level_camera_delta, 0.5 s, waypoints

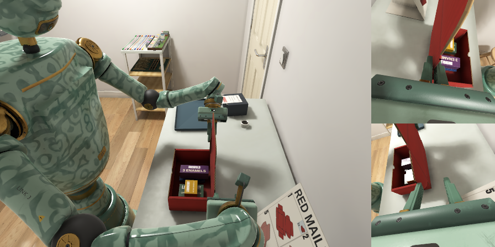R 99 537 370, 7 61 79, 100 0 -9, 45. L 84 558 645, -8 62 -78, -99 0 10, 5. Base. Camera 1552, -2 60 80, 100 3 0

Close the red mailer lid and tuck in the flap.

R460520542498501500501 L501501493498500500495 B500500501
